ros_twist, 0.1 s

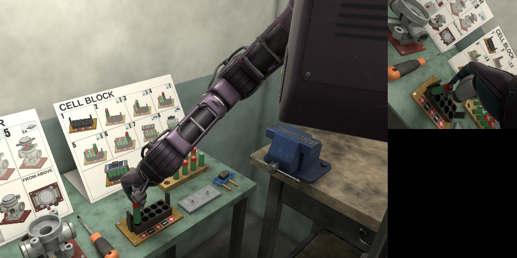R 437 -99 899, 1 -14 -99, 98 -22 4, 6, tips 13 25 105, 13 51 106, 6 37 57, -8 35 51, -18 34 45. Camera 79 393 1415, 35 -81 -47, -92 -40 2

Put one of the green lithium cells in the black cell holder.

twist: {linear: {x: -0.002, y: -0.010, z: -0.030}, angular: {x: 0.00, y: 0.00, z: 0.00}}
gripper: {position: 0.000}
thumb: {thumb_x: 0.000, thumb_y: 0.000, thumb_z: 0.000}
index: {index_x: 0.000, index_y: 0.000, index_z: 0.000}
middle: {middle_x: 0.000, middle_y: 0.000, middle_z: 0.000}
ring: {ring_x: 0.000, ring_y: 0.000, ring_z: 0.000}
little: {little_x: 0.000, little_y: 0.000, little_z: 0.000}
